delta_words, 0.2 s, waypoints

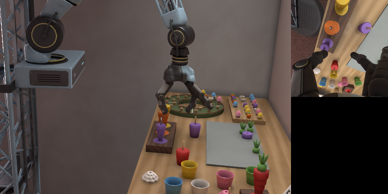R 138 478 1429, 0 100 0, 97 0 24, 70, tips 0 -49 175, 30 124 157, 0 45 176, -30 124 158. Base. Camera 636, 1 29 96, 100 -3 0

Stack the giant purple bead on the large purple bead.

R right 57 down 11 away 18 ccw 1 close 2t500502498i500500500m500500500r500500500 B500500500
